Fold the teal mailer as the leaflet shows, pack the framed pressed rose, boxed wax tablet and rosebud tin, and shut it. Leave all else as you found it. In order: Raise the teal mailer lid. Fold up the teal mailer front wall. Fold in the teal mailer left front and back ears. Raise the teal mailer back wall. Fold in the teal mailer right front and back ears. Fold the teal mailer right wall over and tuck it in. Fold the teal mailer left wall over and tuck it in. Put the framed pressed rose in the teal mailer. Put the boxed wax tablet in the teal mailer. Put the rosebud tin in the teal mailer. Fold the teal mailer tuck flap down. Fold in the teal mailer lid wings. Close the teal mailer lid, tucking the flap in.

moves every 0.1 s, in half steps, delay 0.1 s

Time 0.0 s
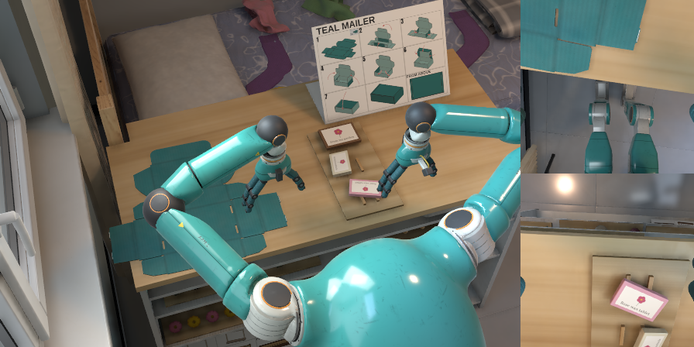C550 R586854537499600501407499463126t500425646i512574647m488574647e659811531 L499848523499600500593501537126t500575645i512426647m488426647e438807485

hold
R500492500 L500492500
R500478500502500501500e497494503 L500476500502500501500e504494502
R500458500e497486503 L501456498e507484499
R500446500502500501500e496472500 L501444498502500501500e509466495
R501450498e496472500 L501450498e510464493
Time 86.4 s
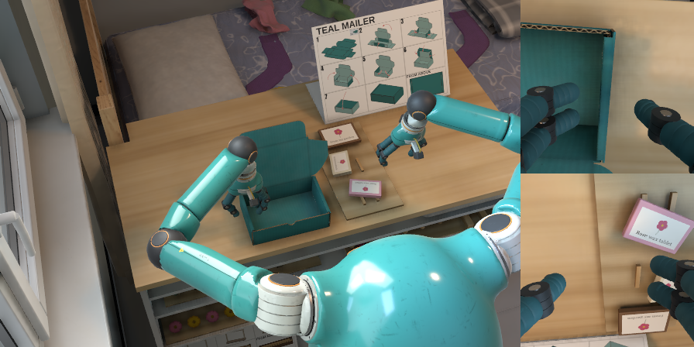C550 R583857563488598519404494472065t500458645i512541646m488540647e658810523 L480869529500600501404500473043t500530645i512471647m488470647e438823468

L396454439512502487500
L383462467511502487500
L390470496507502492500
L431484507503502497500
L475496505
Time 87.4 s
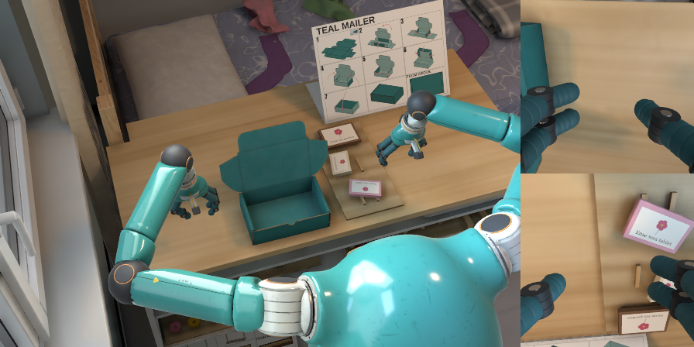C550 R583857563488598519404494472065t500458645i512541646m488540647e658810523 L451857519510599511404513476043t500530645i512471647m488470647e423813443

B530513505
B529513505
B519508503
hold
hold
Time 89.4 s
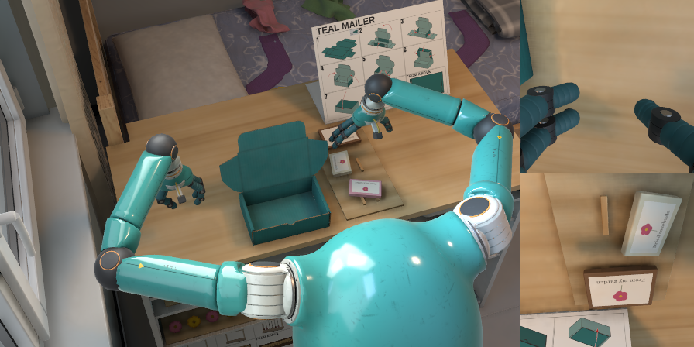C550 R560863588490597522404496472126t500415640i512584641m488584641e634814541 L442857528510599511404512475043t500530645i512471647m488470647e415813451

R472512533504502499500t500499499
R475512530
R478510527503502499500
R482510521
R489506513
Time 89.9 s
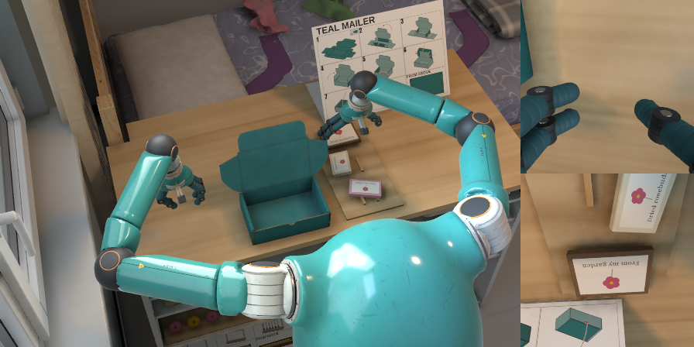C550 R554866596492597524404499473126t500414639i512585640m488585640e623816543 L442857528510599511404512475043t500530645i512471647m488470647e415813451

hold
hold
hold
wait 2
R502498501
hold
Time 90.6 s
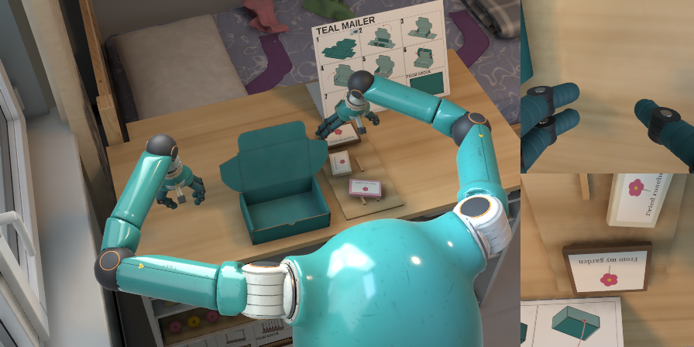C550 R553866597492597525404499473126t500414639i512585640m488585640e621816544 L442857528510599511404513475043t500530645i512471647m488470647e415813451

hold
hold
R492518523t500507504i500492505m500491505
R487536546t500510506i500488506m500487506
R484546554t500510506i500488505m500488505
R487546551t500508504i500490503m500491503
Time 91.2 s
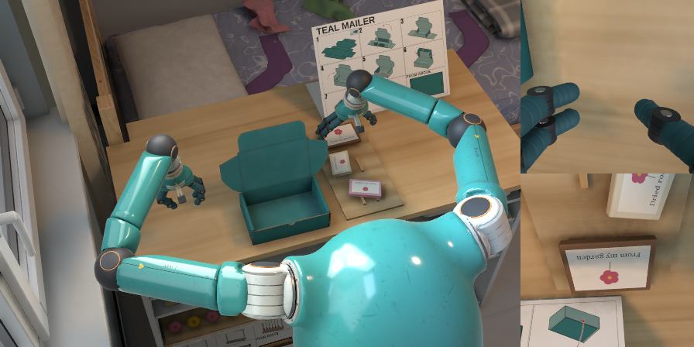C550 R552870602492597524404499473126t500419642i512579644m488578644e617817544 L442857528510599511404512475043t500530645i512471647m488470647e415813451

R491546533502498501500t500507502i500495501
R497544516t500497498i500496501m500496501
R500540506t500502501i500493502m500493502
R499532502t500502500i500499500m500500499
R498518499t500507503i500497501m500498501
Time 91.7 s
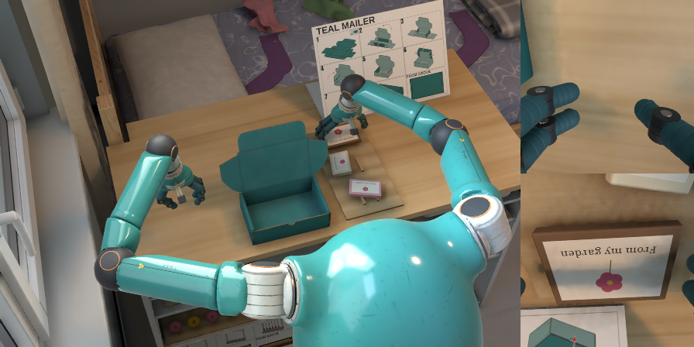C550 R550882610491597525404498473125t500425645i512568647m488567647e608822544 L442857528510599511404513475043t500530645i512471647m488470647e415813451

Rt500502500i500503499m500503499
hold
hold
Rt500507500i500492500m500493500
Rt500512500i500488500m500489500
Rt500511500i500488500m500489500
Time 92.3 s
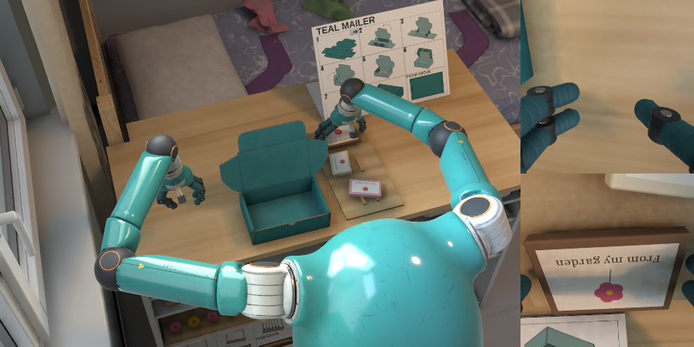C550 R549884610491596525404499473118t500432646i512567647m488567647e608823543 L442857528510599511404513475043t500530645i512471647m488470647e415813451

Rt500504500i500502500m500497500
Rt500502502i500497501
Rt500508503i500491502m500493502
Rt500514503i500486502m500488502
Rt500515502
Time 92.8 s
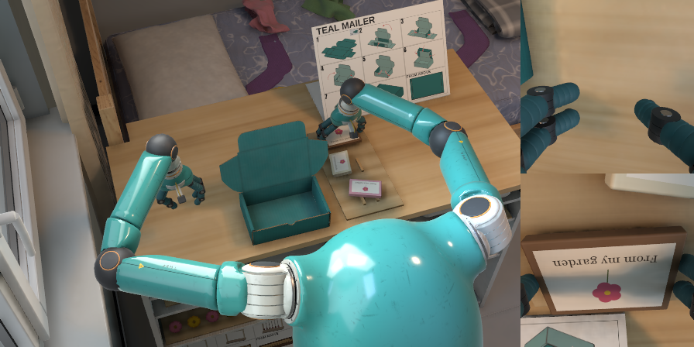C550 R549884610491596525404498473106t500437647i512560647m488560647e608823543 L442857528510599511404513475043t500530645i512471647m488470647e415813451

Rt500517501i500486501m500487501
hold
Rt500516501
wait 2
R502466501
R503434499
R505424491498500499500t500518501i500483501e516458508
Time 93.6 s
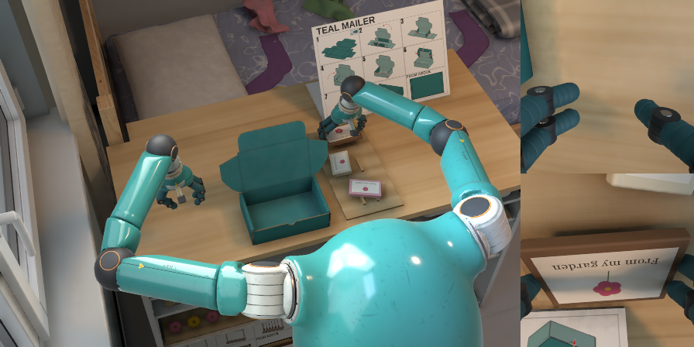C550 R550879610491596525404498473100t500439646i512561647m488553648e609822544 L442857528510599511404513475043t500530645i512471647m488470647e415813451

R515438473492502497500i500482501m500492500
R541450436483502494500
R562460398475502494500
R567474377477502494500
R551484374482502496500e585494480
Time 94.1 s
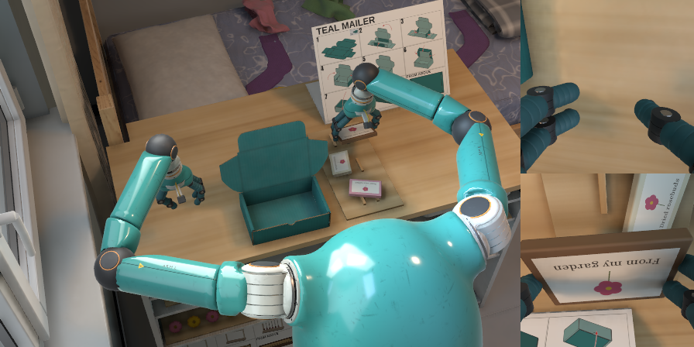C550 R560865594495599513403499474100t500439646i512561646m488553648e621815544 L442857528510599511404513475043t500530645i512471647m488470647e415813451

R512492369489500496500
R471496372
R435500379498500499500
R410500392500502500500
R392500413502500501500
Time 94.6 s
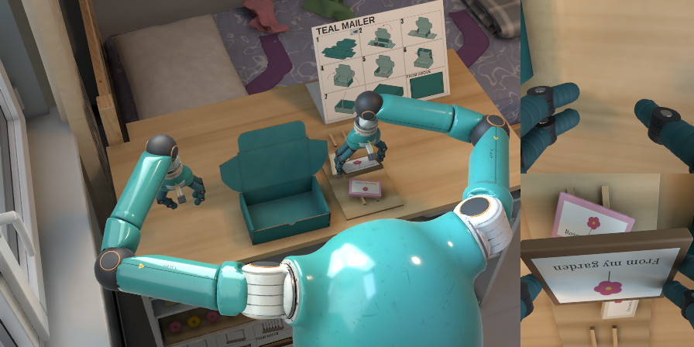C550 R555863560497600508403499475100t500439646i512561646m488553648e631816541 L442857528510599511404513475043t500530645i512471647m488470647e415813451

R382500437506500502500
R372504447511500504500
R367506449515500505500
R381508458515500505500
R397514468513500504500
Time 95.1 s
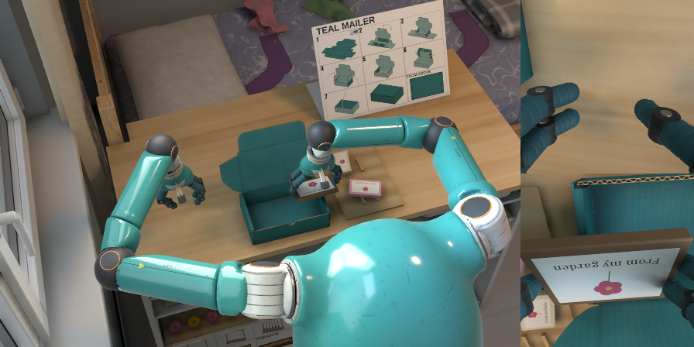C550 R522864544495598517403499475100t500439646i512561646m488553648e602819544 L442857528510599511404512475043t500530645i512471647m488470647e415813451

R422536480511500504500
R442558489509500503500
R468572496
R485572499e493530489
R497562501
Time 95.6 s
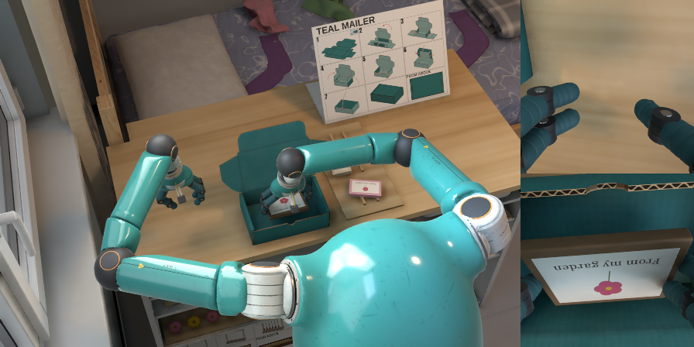C550 R506878540494597524403500475100t500439646i512561646m488553648e584824539 L442857528510599511404513475043t500530645i512471647m488470647e415813451

R500548500
R501534498
R501522498
R502514501
hold
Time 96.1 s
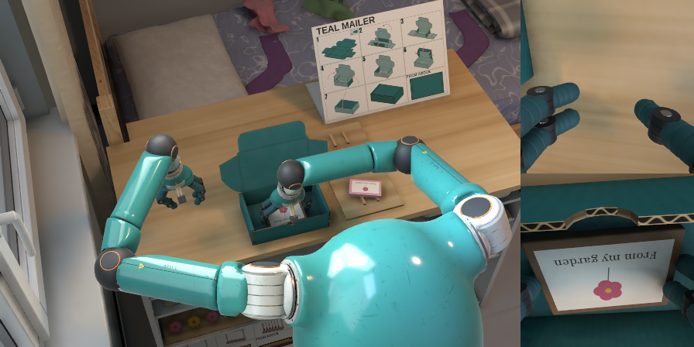C550 R506886540492597525403498475100t500439646i512560646m488553647e584829538 L442856527510599512404513475043t500530645i512471647m488470647e415813451

hold
hold
R502510501t500513501i500487501m500494501
R502504501t500504501i500496501m500498501
R502488501t500499500i500501500m500501500
R503462499497500495500t500498500i500502500m500502500
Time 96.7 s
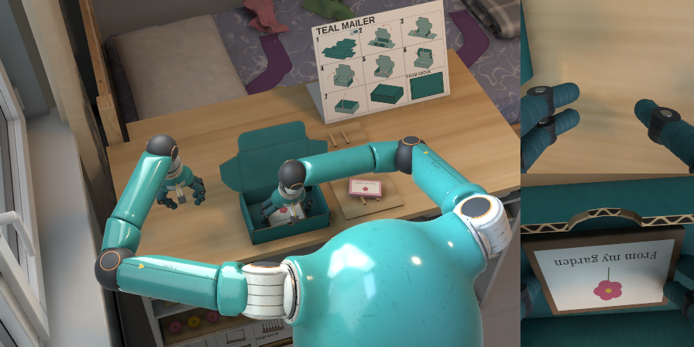C550 R506886540491597524403497475102t500438646i512561646m488553647e585830538 L442857528510599511404513475043t500530645i512471647m488470647e415813451

R504422499493500496500t500497500i500503500m500504500
R509398499489500494500t500492500i500508500m500513500
R520418503489500496500t500486498i500512499m500520499
R535450510487498496500t500489499i500509500
R571474528485500495500t500494499i500506500m500509499
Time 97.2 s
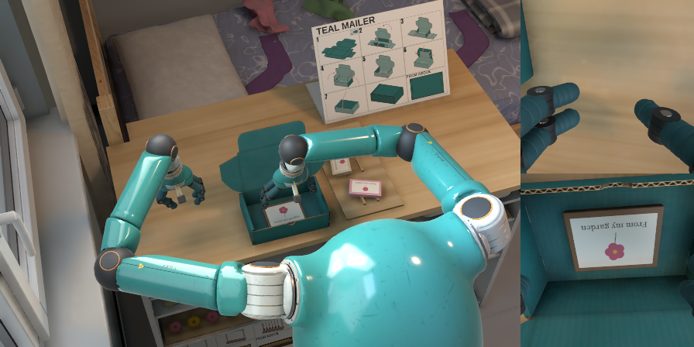C550 R509868540494598517403499475126t500427645i512572646m488570647e585821541 L442857528510599512404513475043t500530645i512471647m488470647e415813451

R604482541483500494500
R633490549482500496500
R642494550486502497500e633490505
R638498542491508497500
R622502526497518497500
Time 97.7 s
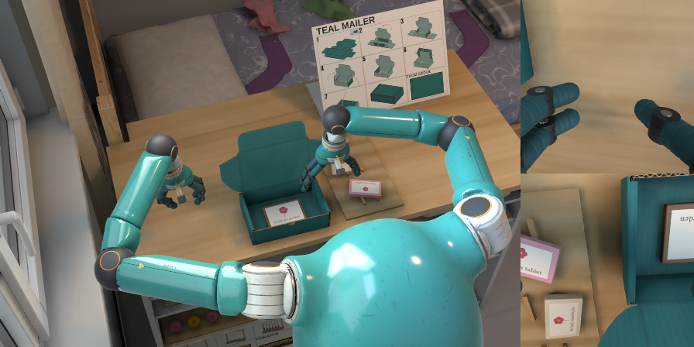C550 R540864551497600504403498476126t500423645i512576646m488575646e612819544 L442857528510599512404513475043t500530645i512471647m488470647e415813451

R605512501503544499500
R590518484507568498500
R554516484507552498500
R516506495
hold
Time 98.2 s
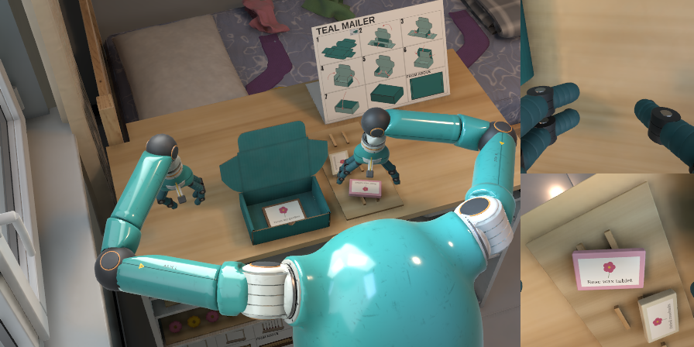C550 R563867551500600507401499514126t500423645i512576646m488575646e636819539 L442857528510599512404513475043t500530645i512471647m488470647e415813451

hold
R503528522t500506501i500495501m500495501
R508556540t500514501i500487501m500487501
R506568538t500513500m500488500
R502562526t500510500i500490500m500490500
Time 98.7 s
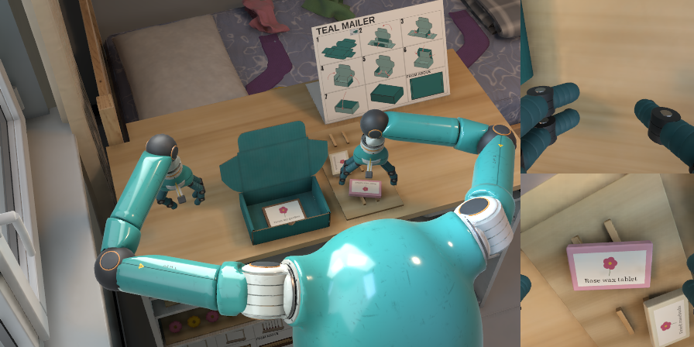C550 R563874556500600507401499514116t500433646i512566647m488566648e636822538 L442857528510599511404513475043t500530645i512471647m488470647e415813451

R500552513t500501501i500499500m500501500
R501540504t500497500i500499499m500499499
R500522500t500499500i500498500m500498500
Rt500502499
Rt500503500i500498500
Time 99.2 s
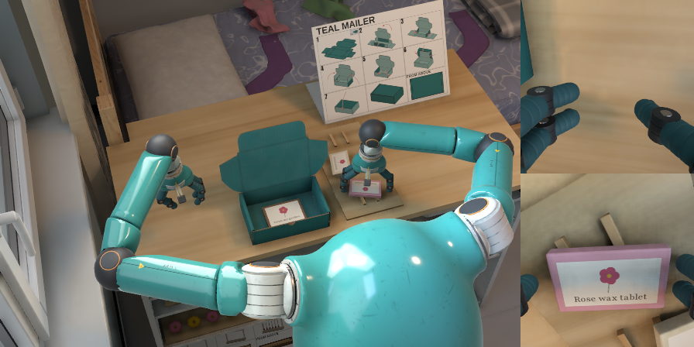C550 R563885559500600507401499514107t500436646i512560647m488560647e636828537 L442857528510599511404513475043t500530645i512471647m488470647e415813451

Rt500509501i500493501m500493501
Rt500501500i500499500m500499500
Rt500501499i500498499m500499499
Rt500507499i500492499m500493499
Rt500510500i500489500m500490500
Rt500510500i500495500m500489500
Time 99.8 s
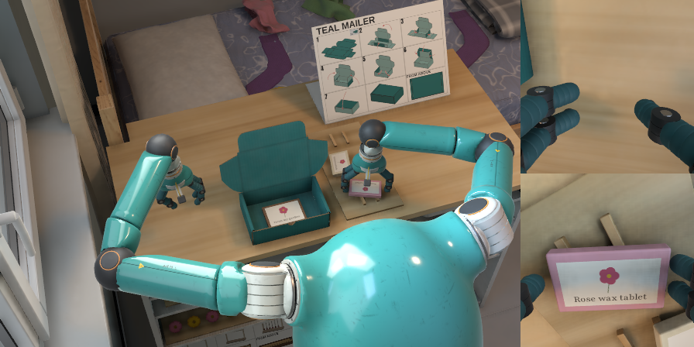C550 R563885559500600507401499514095t500443645i512554646m488555647e636828537 L442857528510599511404513475043t500530645i512471647m488470647e415813451

Rt500498500i500499500m500499500
Rt500503501i500495500m500496500
Rt500510501i500490500m500492500
Rt500516500i500487500m500489500
Rm500489500
Rt500518499i500485499m500486499
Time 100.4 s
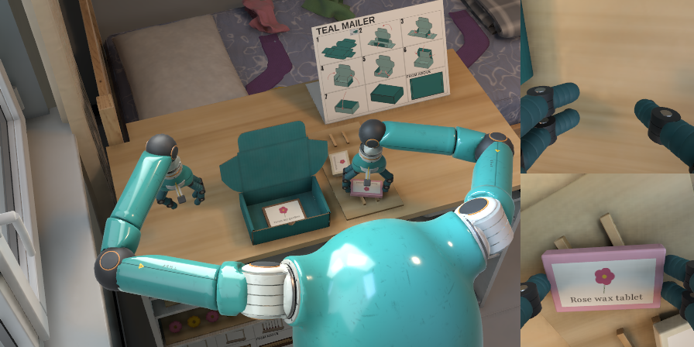C550 R563884559500600507401499514085t500447646i512549646m488550647e636827537 L442857528510599511404513475043t500530645i512471647m488470647e415813451

Ri500485500m500486500
hold
R500496500
R500468500
R498438499500498500500
R492426497498492499500
R483430494496482501500
R452440486494458500500
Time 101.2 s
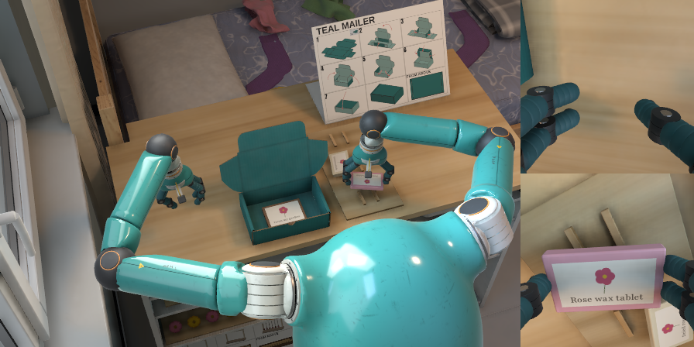C550 R563874559500600507401499511085t500447646i512549647m488549647e635823538 L442857528510599511404513475043t500530645i512471647m488470647e415813451

R422452476492440499500
R400470466494452500500
R389490461498478499500
R378500455502494501500
R370502452504498501500
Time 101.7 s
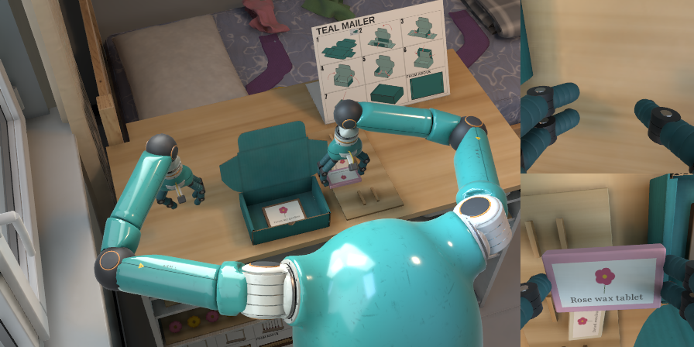C550 R542864551499600502403499476085t500447646i512549647m488549647e616819544 L442857528510599511404512475043t500530645i512471647m488470647e415813451

R375506456506500502500e382496494
R388512462506500502500e394494488
R408528473
R431546485503500503500
R461560495
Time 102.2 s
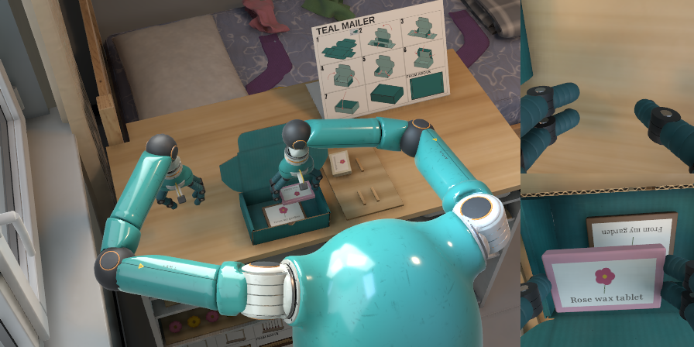C550 R511867541499600505403500475085t500447646i512549647m488549647e586819541 L442857528510599511404513475043t500530645i512471647m488470647e415813451

R484566499
R496560501
R500546500
R502530501
R502522501
